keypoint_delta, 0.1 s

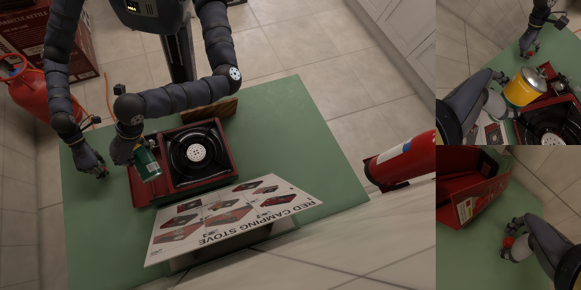R -451 880 268, 11 99 -7, 39 -11 -92, 41, tips 14 18 124, 23 74 125, 6 75 126, -10 41 63, -22 40 58. L -243 663 244, 25 97 2, 86 -23 45, 59, tips 15 -5 125, 24 -80 126, 7 -79 125, -10 -43 56, -22 -42 51. Base. Camera 902, 1 92 38, 100 -1 0

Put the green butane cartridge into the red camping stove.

R500488503497502499502499492t500500500i500501500m500500500r500500502l500500500 L495518504499497481524495499t503454490i498519497m499527490r500500500l501501501 B500500500
